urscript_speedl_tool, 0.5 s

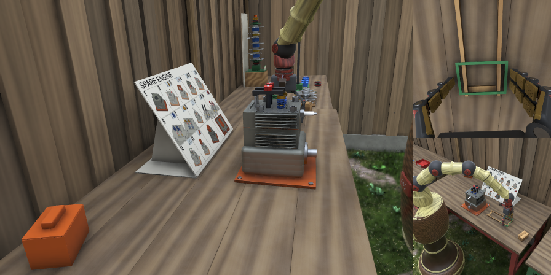R 276 360 1170, 0 100 0, -97 0 25, 119. Base. Camera 381, -2 33 94, 100 7 0

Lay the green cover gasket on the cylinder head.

speedl(in_tool([0.001, 0.001, -0.020, 0.00, 0.00, 0.00]), a=5)
rq_move(52)
set_base([0.000, 0.000, 0.000])
